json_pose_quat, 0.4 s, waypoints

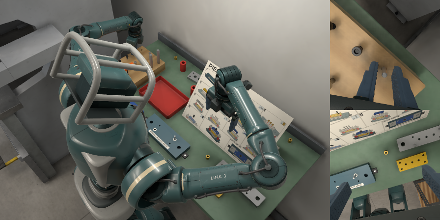R 395 -133 289, 0 0 -100, 0 -100 0, 110. L 453 567 73, -8 11 -99, 82 58 0, 23. Base. Camera -116 -526 1160, 34 49 -80, 80 -59 -2
{"right": {"position": [0.395, -0.133, 0.289], "rotation": [0.000, -1.000, 0.000, 0.000], "gripper": 0.110}, "left": {"position": [0.453, 0.567, 0.073], "rotation": [0.062, -0.458, -0.886, -0.033], "gripper": 0.023}, "base": [0.000, 0.000, 0.000]}

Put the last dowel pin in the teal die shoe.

{"left": {"position": [0.453, 0.567, 0.071], "rotation": [0.061, -0.455, -0.888, -0.033]}}
